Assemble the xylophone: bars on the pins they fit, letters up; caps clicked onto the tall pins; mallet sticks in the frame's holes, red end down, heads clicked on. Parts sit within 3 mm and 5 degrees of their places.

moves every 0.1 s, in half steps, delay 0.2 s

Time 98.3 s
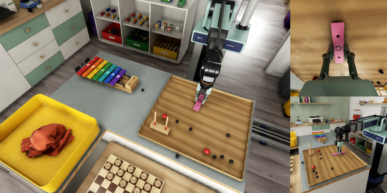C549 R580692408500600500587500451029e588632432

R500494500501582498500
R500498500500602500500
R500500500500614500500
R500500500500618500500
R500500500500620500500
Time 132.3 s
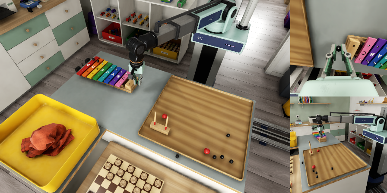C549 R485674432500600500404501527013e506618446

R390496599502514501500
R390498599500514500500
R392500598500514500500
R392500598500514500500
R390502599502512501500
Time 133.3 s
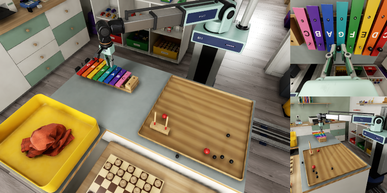C549 R442674471501600500410501545013e467618479

R440520557502506501500
R464518533
R481514518
hold
hold
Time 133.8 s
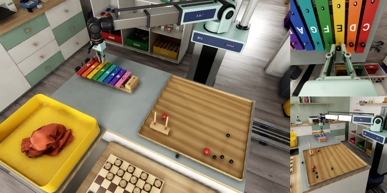C549 R432677480500600500412500548013e455621488

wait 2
R501504498
R501510498
R501516498
R500518500
R500520500
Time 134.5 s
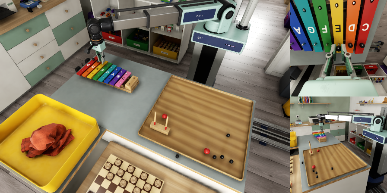C549 R432679481500600500412500548013e455622488

R500522500
R500524500
R500524500
hold
R500512500
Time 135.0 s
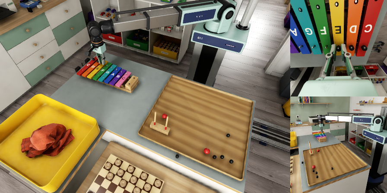C549 R432682481500600500412500548013e455625488

R500504500
R500496500
hold
R500494500
hold
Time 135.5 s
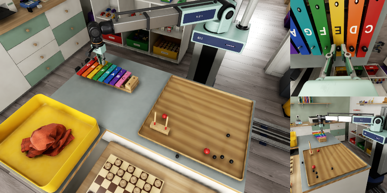C549 R432682480500600500412500548013e455625488

hold
R500496500500500500510
hold
hold
hold
R500500500
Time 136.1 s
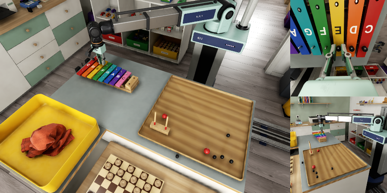C549 R432682480500600500412500547023e455625488

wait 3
R500486500
R502470497
R509454479500492500500
R516450457500484500500
R525456433500472500500
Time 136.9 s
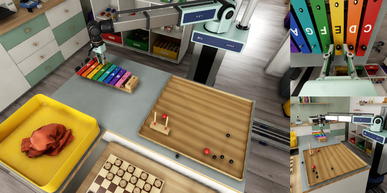C549 R432678480500600500412500547023e456622488

R530470417500460500503
R535482408500454500500
R537488402500450500500
R537492402500450500500
R537494402500450500500
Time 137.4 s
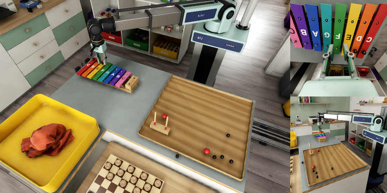C549 R437672466500600500404500526026e461616474

R538498400500450500500
R538500400500450500500
R537500402498450499500
R536500401498450499500
R537500402498450499500
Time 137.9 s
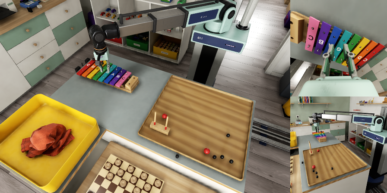C549 R445671444500600501401500488026e467616456

R538502400500450500500
R542502403500448500500
R542502403500448500500
R545502405500450500500
R547502405498450499500
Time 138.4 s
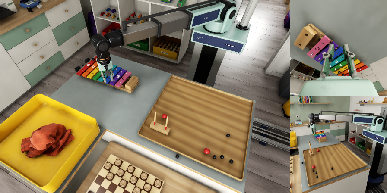C549 R452672426500600501410500457026e473616438

R549502406498450499500
R551502407498450499500
R553502407500450500500
R557502410500450500500
R558502411500450500500
